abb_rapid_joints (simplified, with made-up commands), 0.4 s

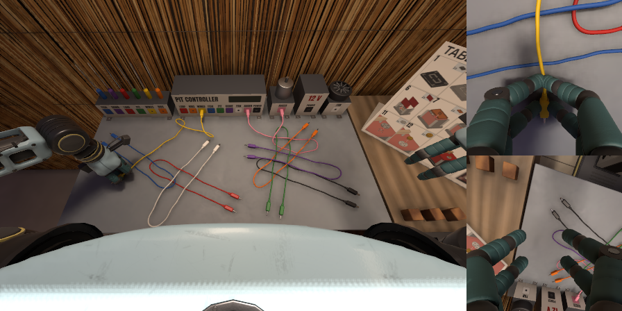R joints 66 122 -55 135 110 -92 -90, 260 -416 213, 0 0 -100, -30 95 0, 40, tips 18 -28 131, 19 28 131, -19 28 131, -19 -28 131. L joints 23 96 -49 129 77 -66 83, 319 362 15, 0 0 -100, -71 -70 0, 0, tips 17 3 130, 19 -6 131, -19 -10 130, -19 11 131. Torso joints 712. Base. Head 0 63. Camera 114 0 542, 45 0 -89, 0 -100 0
T_ROB_R: MoveAbsJ [66.5,122.1,-54.6,135.1,109.5,-91.5,-90.2], v10, fine, tool0;
T_ROB_R: g_MoveTo 39.9;
T_ROB_R: Set_thumb [18.3,-28.1,131.2];
T_ROB_R: Set_index [18.6,28.0,131.3];
T_ROB_R: Set_middle [-18.6,28.3,130.9];
T_ROB_R: Set_ring [-18.6,-28.5,130.6];
T_ROB_L: MoveAbsJ [22.5,96.1,-48.9,129.1,77.2,-66.1,82.6], v10, fine, tool0;
T_ROB_L: g_MoveTo 0.0;
T_ROB_L: Set_thumb [17.5,3.0,130.4];
T_ROB_L: Set_index [18.6,-6.3,131.4];
T_ROB_L: Set_middle [-18.6,-9.8,130.2];
T_ROB_L: Set_ring [-18.6,10.8,130.6];
Set_torso [711.8];
Set_base [0.0,0.0,0.0];
Set_head [-0.1,63.1];

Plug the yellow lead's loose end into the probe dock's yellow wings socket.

T_ROB_R: MoveAbsJ [66.5,122.1,-54.7,135.1,109.5,-91.5,-90.3], v10, fine, tool0;
T_ROB_R: g_MoveTo 39.5;
T_ROB_R: Set_thumb [18.3,-28.5,131.3];
T_ROB_R: Set_index [18.6,27.7,131.2];
T_ROB_R: Set_middle [-18.6,28.0,130.8];
T_ROB_R: Set_ring [-18.6,-29.1,130.7];
T_ROB_L: MoveAbsJ [25.2,99.5,-46.0,131.3,82.8,-69.0,77.0], v80, fine, tool0;
T_ROB_L: Set_thumb [19.1,-33.6,98.8];
T_ROB_L: Set_index [18.6,41.8,76.3];
T_ROB_L: Set_middle [-18.6,37.5,80.5];
T_ROB_L: Set_ring [-18.6,-37.3,79.9];
Set_base [0.2,0.0,0.0];
